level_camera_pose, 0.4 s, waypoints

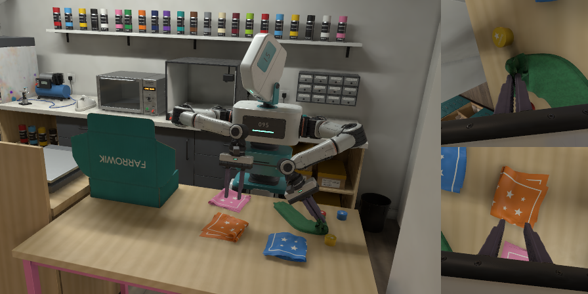R 74 635 1296, -6 98 -21, -97 0 26, 41. L 424 703 1245, 59 79 -17, -76 61 21, 5. Base. Camera 747, 1 32 95, 100 -4 0
R519659574494598479403500526041 L606676561559579483424561521005 B500500500

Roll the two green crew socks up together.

R519659574495598479403500526041 L602679562574564479438577518000
